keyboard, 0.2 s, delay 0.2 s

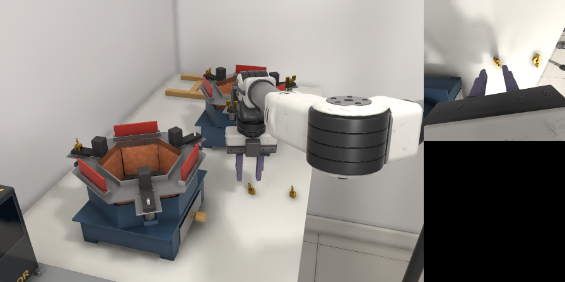R 86 534 769, 0 100 -1, 100 0 4, 34. Base. Camera 1369, 0 50 87, 100 0 0

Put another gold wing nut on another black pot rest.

> f1
